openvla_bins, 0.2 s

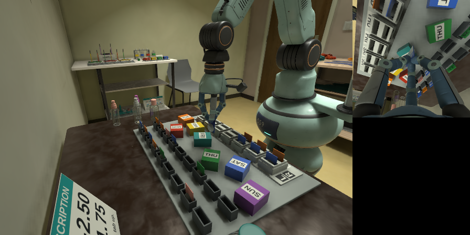R 119 0 607, 2 92 40, -91 19 -38, 0, tips 0 -9 146, 6 4 146, -6 4 146. Base. Camera 376, -3 -92 -40

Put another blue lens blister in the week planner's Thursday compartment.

161 122 142 128 128 128 0 128 128 128 128 128 128 128 128 128 128 128 128
